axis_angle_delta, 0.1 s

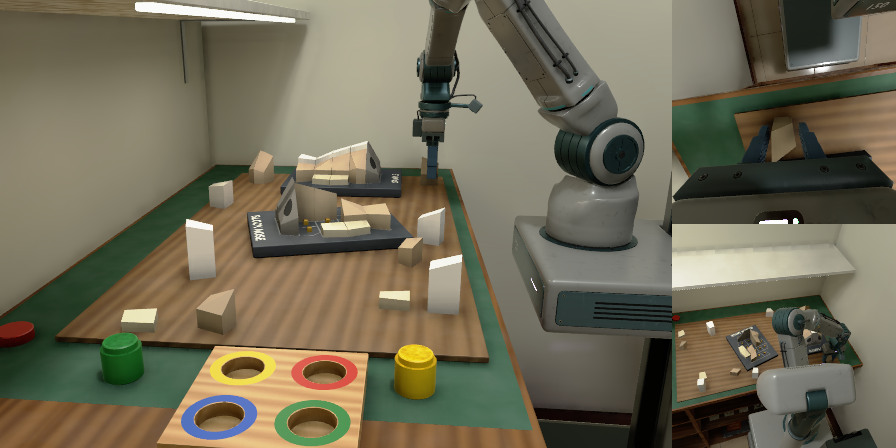R 336 -248 38, 0 0 -100, 4 100 0, 42. Base. Camera 372 1103 334, 13 -95 -30, -99 -13 0

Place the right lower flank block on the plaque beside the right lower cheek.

position: 0.0 0.0 0.0; rotation: -0.57 -0.78 -0.26 0.1; gripper: 0.2
